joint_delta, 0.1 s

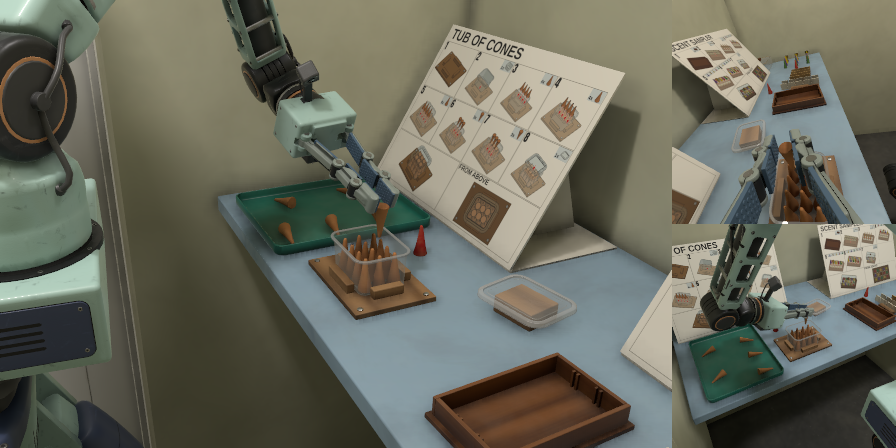R joints -47 50 2 102 -54 85 -24, 437 119 129, 27 -89 -37, -96 -29 0, 19. Torso joints 345. Camera 128 -667 476, 28 86 -42, 95 -31 0

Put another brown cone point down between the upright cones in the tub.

R495515492504487503509498
